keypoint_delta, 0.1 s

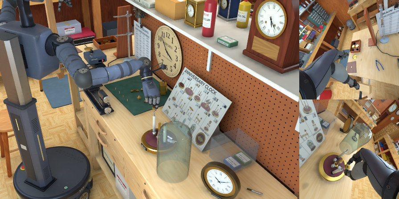R 28 907 1349, 1 100 -2, 37 -2 -93, 8, tips 15 31 124, 15 62 126, 7 45 63, -10 43 56, -22 42 50. L -581 654 2196, 0 100 0, -48 0 -88, 96, tips 15 12 123, 21 -106 124, 4 -106 125, -13 -107 122, -28 -104 102. Base. Camera 1111, 0 54 84, 100 0 0

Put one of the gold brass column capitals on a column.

R500511500502499491496499506t501514496i502486496m500499500r500500500l501499501 L500500500 B500500500
